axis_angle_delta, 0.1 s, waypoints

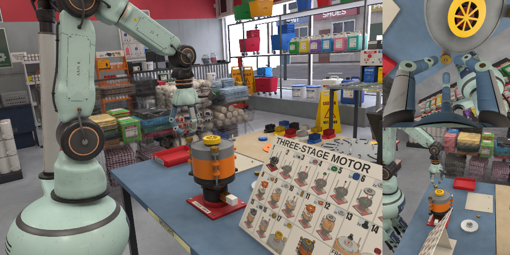R 330 -9 1068, 0 0 -100, -93 -37 0, 38, tips 0 -26 147, 24 13 147, -23 14 147. Base. Camera -186 -898 1327, 50 83 -24, 85 -53 -8

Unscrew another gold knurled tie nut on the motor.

position: 0.1 0.0 -1.6; rotation: -0.01 -0.96 0.29 0.1; gripper: 3.6; thumb: 0.0 0.3 0.0; index: -0.2 -0.1 0.0; middle: 0.2 -0.1 0.0
base: -0.1 0.0 0.0
